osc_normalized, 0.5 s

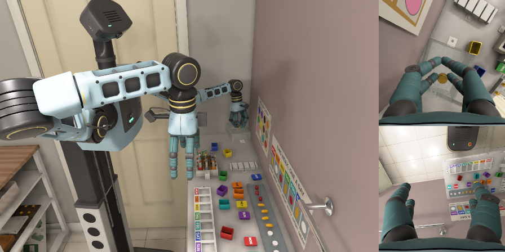R 364 -303 456, 0 0 -100, 0 100 0, 112, tips 19 -66 131, 19 66 131, -19 66 131, -19 -66 131. L 525 489 137, 16 -20 -97, -81 -58 -1, 0, tips 18 5 131, 19 -7 131, -19 -14 131, -19 18 131. Base. Camera 471 -840 831, -15 87 -46, 99 14 -5

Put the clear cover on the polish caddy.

[-0.002, -0.002, 0.000, 0.000, 0.000, 0.000, -1.00, 0.000, 0.000, 0.000, 0.000, 0.000, 0.000, 0.000, 0.000, 0.000, 0.000, 0.000, 0.000, -0.414, -0.590, 0.082, 0.005, -0.006, -0.077, 1.00, 0.000, 0.010, -0.001, 0.000, -0.011, -0.002, 0.000, 0.000, 0.000, 0.000, 0.000, 0.000, 0.000, 0.000, 0.000]
